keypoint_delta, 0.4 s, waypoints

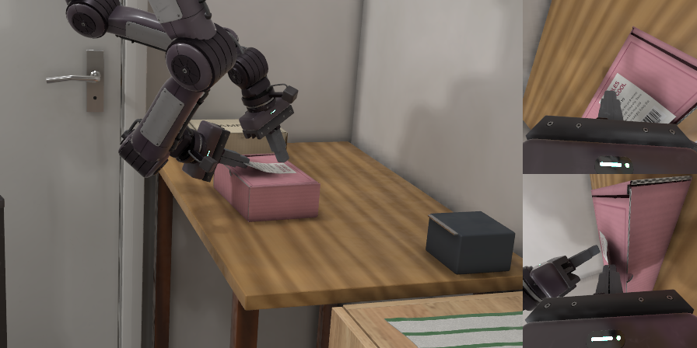R -13 487 1747, 75 33 56, -33 94 -12, 0. L 71 480 1781, 40 91 15, -62 39 -68, 0. Base. Camera 581, 2 28 96, 100 -6 0

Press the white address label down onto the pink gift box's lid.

R502500499502495500499504499 L500500498 B500500500
